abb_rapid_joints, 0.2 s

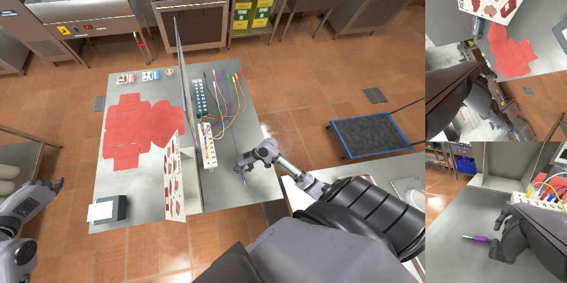R joints -27 27 115 64 -76 -40, 219 -247 27, -37 21 -91, 59 80 -6, 8, tips 15 30 108, 22 63 109, 5 43 74, -11 40 66, -27 37 59. L joints 3 55 123 49 -59 -72, 546 430 353, 77 41 -49, -28 90 32, 71, tips 15 12 123, 26 -104 124, 5 -44 74, -11 -40 66, -27 -37 59. Torso joints 559. Base. Head -34 69. Camera 206 -32 843, 30 -20 -93, -57 -82 0
T_ROB_R: MoveAbsJ [-26.7,27.1,115.3,64.2,-76.3,-39.7], vmax, fine, tool0;
T_ROB_R: g_MoveTo 8.4;
T_ROB_R: Set_thumb [15.3,29.7,108.2];
T_ROB_R: Set_index [22.3,62.8,109.1];
T_ROB_R: Set_middle [5.0,43.5,74.4];
T_ROB_R: Set_ring [-11.3,39.9,66.1];
T_ROB_R: Set_little [-27.0,37.2,59.3];
T_ROB_L: MoveAbsJ [3.3,55.2,123.3,48.7,-58.8,-72.4], vmax, fine, tool0;
T_ROB_L: g_MoveTo 71.2;
T_ROB_L: Set_thumb [15.0,12.3,123.0];
T_ROB_L: Set_index [25.8,-104.4,124.5];
T_ROB_L: Set_middle [5.0,-43.6,74.2];
T_ROB_L: Set_ring [-11.3,-40.1,66.2];
T_ROB_L: Set_little [-27.0,-37.3,59.4];
Set_torso [558.7];
Set_base [0.0,0.0,0.0];
Set_head [-34.4,68.8];

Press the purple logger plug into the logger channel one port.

T_ROB_R: MoveAbsJ [-28.5,24.4,114.5,62.0,-75.8,-42.5], vmax, fine, tool0;
T_ROB_R: g_MoveTo 8.7;
T_ROB_R: Set_thumb [14.8,30.1,108.4];
T_ROB_R: Set_index [22.0,63.0,109.1];
T_ROB_R: Set_middle [5.0,43.3,73.7];
T_ROB_R: Set_ring [-11.5,39.7,65.6];
T_ROB_R: Set_little [-27.3,37.5,58.9];
T_ROB_L: MoveAbsJ [3.6,54.8,123.3,48.6,-59.1,-72.7], vmax, fine, tool0;
T_ROB_L: g_MoveTo 71.7;
T_ROB_L: Set_thumb [15.0,12.0,123.1];
T_ROB_L: Set_index [25.9,-104.4,124.4];
T_ROB_L: Set_middle [5.0,-44.0,74.1];
T_ROB_L: Set_ring [-11.1,-39.4,66.4];
T_ROB_L: Set_little [-26.9,-37.4,59.3];
Set_base [0.1,-0.1,0.0];
